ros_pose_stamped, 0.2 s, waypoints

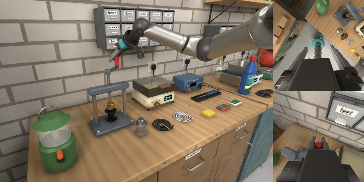R 566 -467 307, 69 -32 -64, -42 -91 0, 21. L 399 -44 524, 0 0 -100, 0 -100 0, 80. Camera 265 253 461, 23 -89 -39, -97 -24 0
right_pose: {position: {x: 0.5656, y: -0.4671, z: 0.3071}, orientation: {x: 0.885, y: -0.196, z: 0.413, w: 0.092}}
right_gripper: {position: 0.0214}
left_pose: {position: {x: 0.3991, y: -0.0444, z: 0.5241}, orientation: {x: 1.000, y: 0.001, z: -0.001, w: 0.000}}
left_gripper: {position: 0.0800}

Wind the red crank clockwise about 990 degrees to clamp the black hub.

right_pose: {position: {x: 0.5195, y: -0.4477, z: 0.3071}, orientation: {x: 0.887, y: -0.196, z: 0.408, w: 0.090}}
right_gripper: {position: 0.0098}
left_pose: {position: {x: 0.3982, y: -0.0435, z: 0.5244}, orientation: {x: 1.000, y: 0.001, z: -0.001, w: 0.000}}
